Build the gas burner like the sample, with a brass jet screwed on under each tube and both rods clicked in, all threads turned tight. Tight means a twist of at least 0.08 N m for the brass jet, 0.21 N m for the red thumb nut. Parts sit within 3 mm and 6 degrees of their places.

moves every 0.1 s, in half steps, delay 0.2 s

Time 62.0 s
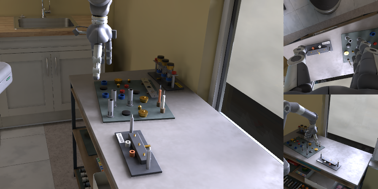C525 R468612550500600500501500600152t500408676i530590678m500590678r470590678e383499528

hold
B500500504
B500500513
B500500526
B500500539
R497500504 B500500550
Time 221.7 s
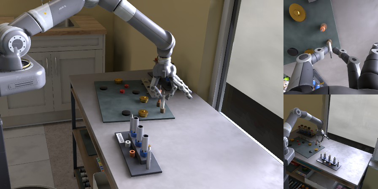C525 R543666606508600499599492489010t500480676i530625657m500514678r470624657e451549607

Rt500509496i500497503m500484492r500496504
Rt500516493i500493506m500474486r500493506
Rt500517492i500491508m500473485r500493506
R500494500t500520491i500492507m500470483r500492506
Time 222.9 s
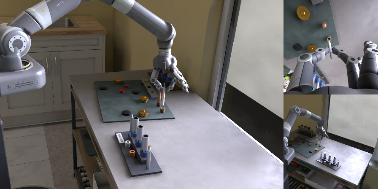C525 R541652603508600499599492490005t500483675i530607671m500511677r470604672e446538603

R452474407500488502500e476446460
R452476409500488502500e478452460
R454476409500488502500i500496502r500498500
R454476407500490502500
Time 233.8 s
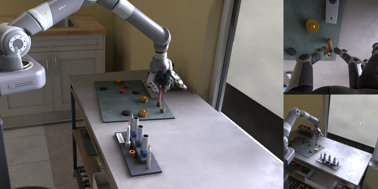C525 R539665623507600502596493525015t500480676i530624657m500518678r470621660e449548609

Rt500505500m500495500
Rt500506498i500498502m500490496r500502498
Rt500512494i500496504m500480490r500498501
Rt500519490i500493506m500470483r500495504
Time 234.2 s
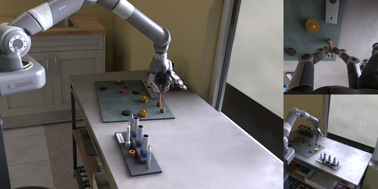C525 R539665623507600502596492525008t500484676i530624657m500515679r470621660e448548609

R500492500t500521489i500492506m500467482r500493505
R500480500t500522489i500492506m500466481r500495504
R500464500i500492506r500496502
R498450498i500492505r500499501
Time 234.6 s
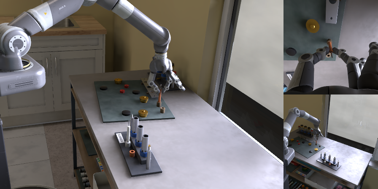C525 R539664623507600502596492525005t500485675i530616664m500513677r470610669e448547609

R496436487i500492505e481466495
R491432470i500492505r500496503
R484444439i500492505r500498501
R476462411i500492505
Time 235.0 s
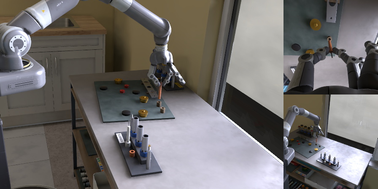C525 R538651620508600502596492525005t500485675i530607670m500513677r470608670e444539607

R472474396i500491504
R471480396
R470482398
R472482396
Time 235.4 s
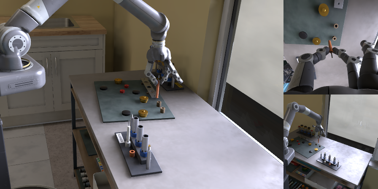C525 R532644599508600502596492525005t500485675i530596675m500513677r470603673e440527597

R473482394
R472482396e488472460
R470482398
R471482396
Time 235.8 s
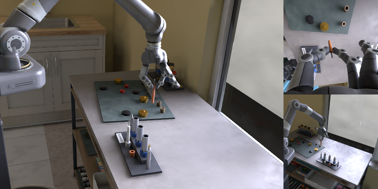C525 R526640576508600502596492526005t500485675i530595675m500513677r470603673e437519587

R471482394
R472482396
R472482396
R471482396
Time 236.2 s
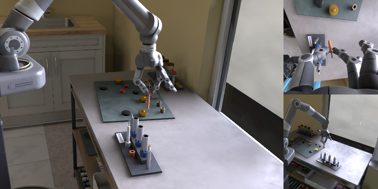C525 R519636553508600502596492526005t500485675i530595675m500513677r470603673e435513576

R471482396
R472482396
R471488396e502496464
R472498398
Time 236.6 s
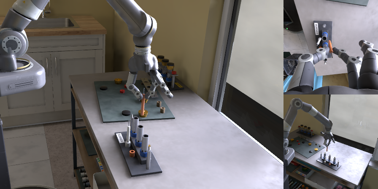C525 R513632530508600502596492526005t500485675i530595675m500513677r470603673e433510566

R476528411
R481560428
R488586460
R496594487
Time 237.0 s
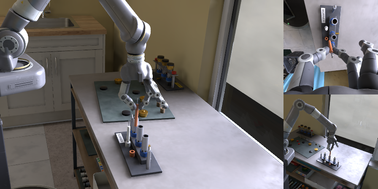C525 R507638510507600503596492525005t500485675i530595675m500513677r470603673e438513558

R498578500
R500556502
R500528502
hold
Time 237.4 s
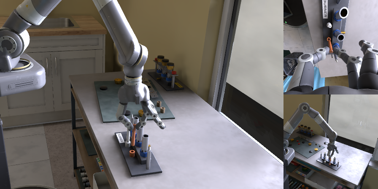C525 R507655508507600502596493525005t500485675i530595675m500513677r470603673e447520555

R500498500
hold
R500500500
R498502500
R498506498
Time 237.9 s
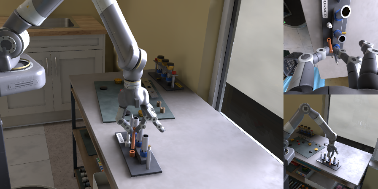C525 R507656508507600502596492525005t500485675i530595675m500513677r470603673e447520554

R498508498
R500510500
R500510500
R500510500
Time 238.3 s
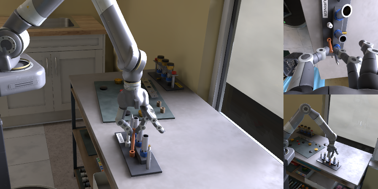C525 R507658508507600502596492525005t500485675i530595675m500513677r470603673e448521554

R500510500
R500512500
R500510502
R500500500
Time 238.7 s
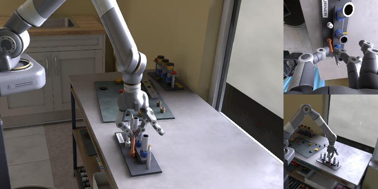C525 R507660508507600502596492525005t500485675i530595675m500513677r470603673e449522553

hold
R500500500
hold
hold
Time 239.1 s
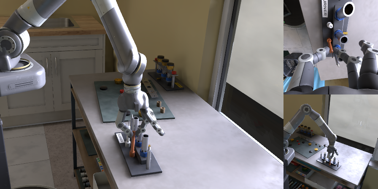C525 R507660508507600502596492525005t500485675i530595675m500514677r470603673e449522553

hold
hold
R498498500
R498494500
R498494500502500498500
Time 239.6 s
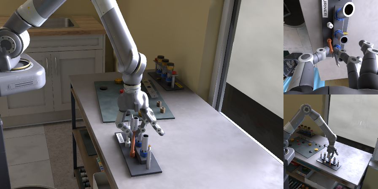C525 R506660508507600502596492525005t500485675i530595675m500514677r470603673e449522553

R498498500503500494500
R498504500
R498508500
R500510500
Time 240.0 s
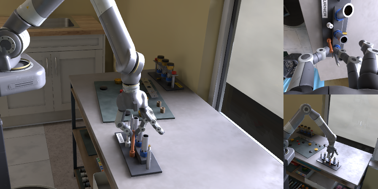C525 R506660508510599503596490525005t500485675i530595675m500514677r470603673e448520552

R500510500
R500510500
R500510500
R500510500
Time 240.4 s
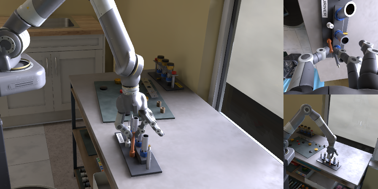C525 R506662508510599503596490525005t500485675i530595675m500514677r470603673e449522551

R500508500
R500508500
R500510500
R498510500
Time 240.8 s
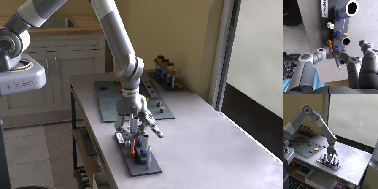C525 R506664508510599503596490525005t500485675i530595675m500514677r470603673e450523551

R498508500
R500508502
R500500500
hold
